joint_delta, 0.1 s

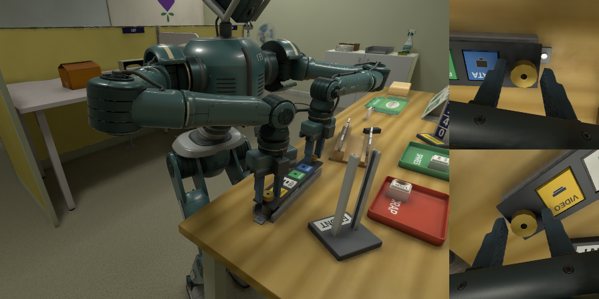R joints 96 36 -101 117 -89 81 -92, 376 -104 893, 0 0 -100, 11 99 0, 42. L joints 83 47 -88 135 84 -91 93, 306 145 892, 0 0 -100, -9 100 0, 42. Torso joints 350. Base. Camera 740 -466 1266, -75 49 -45, 55 84 0

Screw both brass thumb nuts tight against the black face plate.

R499500501499501501476500 L499500502500500499521500 B500500500
